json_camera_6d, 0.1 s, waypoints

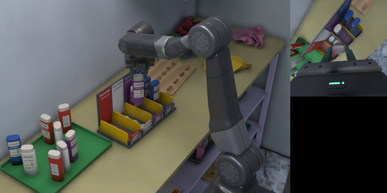R -27 -82 1783, -5 64 77, 98 -10 15, 42. Base. Camera 1212, 0 -82 -58
{"arm": {"position": [-0.027, -0.082, 1.783], "rotation": [-0.175, -0.760, 0.626, 0.983, -0.101, 0.152], "gripper": 0.042}, "base": [0.000, 0.000, 0.000]}

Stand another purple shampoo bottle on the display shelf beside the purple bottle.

{"arm": {"position": [-0.011, -0.081, 1.810], "rotation": [-0.388, -0.721, 0.574, 0.915, -0.230, 0.330], "gripper": 0.039}, "base": [0.000, 0.001, 0.000]}
